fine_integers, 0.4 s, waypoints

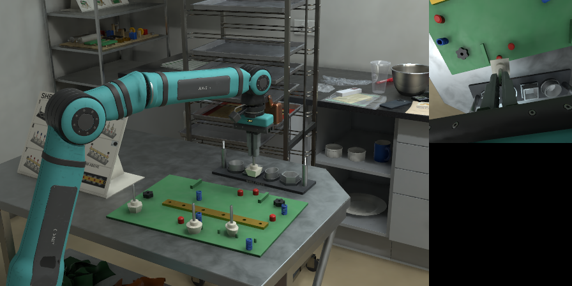R 809 33 150, 0 0 -100, -44 90 0, 7. Camera -187 -1311 799, 50 79 -35, 84 -55 -3
80933,3273,14958,7078,-30560,43,653

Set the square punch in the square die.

88484,13739,14489,7605,-30443,9,1
